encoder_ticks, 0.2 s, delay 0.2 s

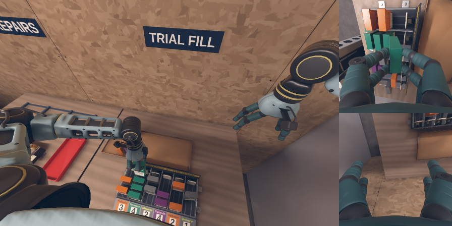R joints 100 50 -85 109 100 -99 -30, 441 -181 443, 0 0 -100, 0 100 0, 112, tips 19 -66 131, 19 66 131, -19 66 131, -19 -66 131. L joints 59 68 -90 131 -109 79 70, 286 217 204, -17 -2 -98, 98 9 -17, 18, tips 19 17 130, 19 -17 130, -19 -16 130, -19 17 130. Torso joints 937. Base. Head 17 49. Camera 129 24 785, 63 20 -75, 30 -95 0
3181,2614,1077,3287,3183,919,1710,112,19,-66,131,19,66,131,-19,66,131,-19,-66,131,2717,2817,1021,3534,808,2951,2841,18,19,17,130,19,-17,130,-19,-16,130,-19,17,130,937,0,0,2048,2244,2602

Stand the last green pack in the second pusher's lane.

3181,2614,1077,3288,3183,919,1710,112,19,-66,131,19,66,131,-19,66,131,-19,-66,131,2694,2811,1004,3527,753,2924,2855,3,19,13,128,19,-9,127,-19,-7,127,-19,8,127,937,0,0,2048,2244,2602
